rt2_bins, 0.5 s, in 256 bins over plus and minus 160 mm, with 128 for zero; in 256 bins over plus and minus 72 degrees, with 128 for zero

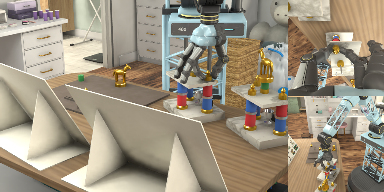R 753 49 169, 0 1 -100, 41 -91 -1, 19, tips 0 -23 175, 30 102 172, 0 20 178, -30 101 172. Camera 2351 1 659, -94 -10 -34, -10 99 -2

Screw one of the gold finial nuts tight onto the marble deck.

0 128 128 129 128 128 118 217 128 118 131 128 132 126 128 142 133 128 131 126
